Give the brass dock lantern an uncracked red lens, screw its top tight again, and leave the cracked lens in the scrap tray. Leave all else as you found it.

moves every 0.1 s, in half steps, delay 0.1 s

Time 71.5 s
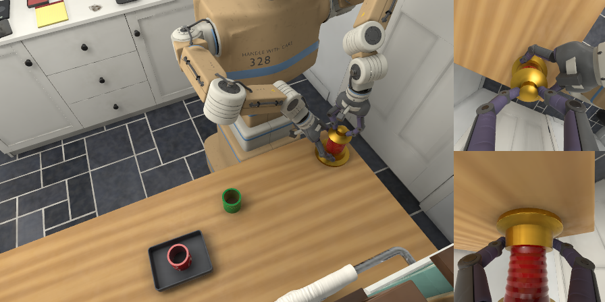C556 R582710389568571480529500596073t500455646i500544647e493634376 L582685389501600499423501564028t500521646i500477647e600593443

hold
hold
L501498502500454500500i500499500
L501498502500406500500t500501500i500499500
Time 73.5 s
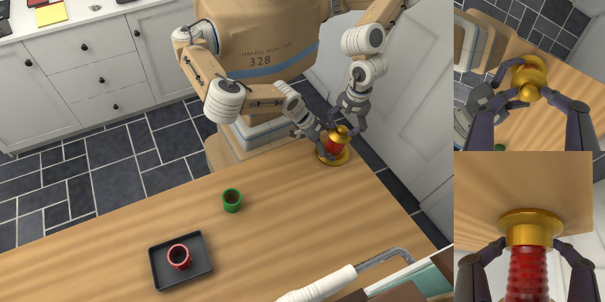C556 R582710389568571480528500596073t500455646i500544647e493634376 L583685389500600499584499446037t500527646i500473647e607602438

L501498502500388500500e496504497
L499500503500386500500e498506496
L499498503498384501500e498504496
L499498503498384501500e496502497
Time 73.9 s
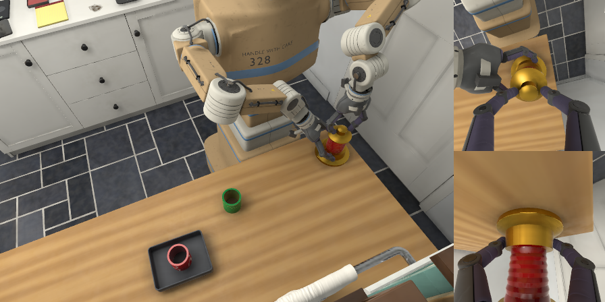C556 R582710389568571480528500596073t500455646i500544647e493634376 L583685389501600500597500526037t500527646i500473647e607603438

L500496504500386500500e497502499
L500498504500388500500t500496501i500505500e496504497
L499498503498388501500e499504498
L499498503498394501500t500496500i500505500
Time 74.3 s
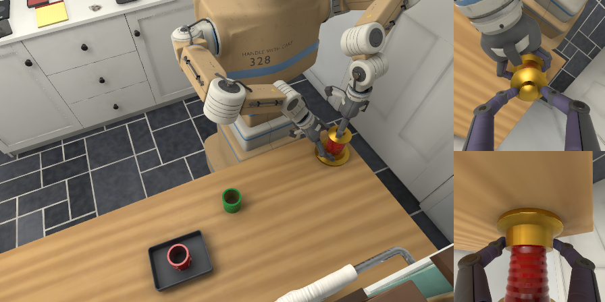C556 R582710389568571480528500596073t500455646i500544647e493634376 L583684389501600500545500590036t500526646i500474647e607603438

L499496503498432501500t500496499i500506499
L501498502500482500500t500488496i500518494
L501498502500544500500t500481492i500528487
L499498503500590500500t500480492i500529487
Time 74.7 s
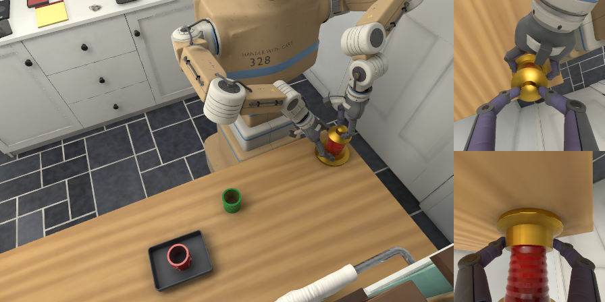C556 R582710389568571480528500596073t500455646i500544647e493634376 L583685389501600499497501600027t500522646i500479647e608604437

L500496504500610500500i500527488
L500496504502612499500t500482493i500526489
L500496504502614499500
L500496504500614500500t500484494i500525490e483478510
